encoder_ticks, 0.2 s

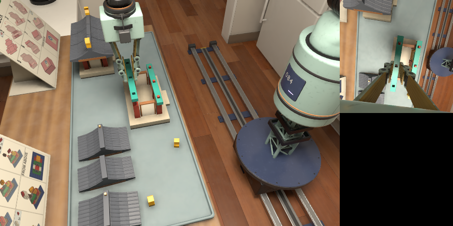R joints 4 39 103 0 37 86, 799 -57 168, 1 0 -100, -100 0 -1, 21. Torso joints 151. Camera 820 652 771, -15 -63 -76, -97 23 0
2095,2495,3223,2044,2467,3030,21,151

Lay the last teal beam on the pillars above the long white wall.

2095,2504,3224,2045,2464,3029,13,151
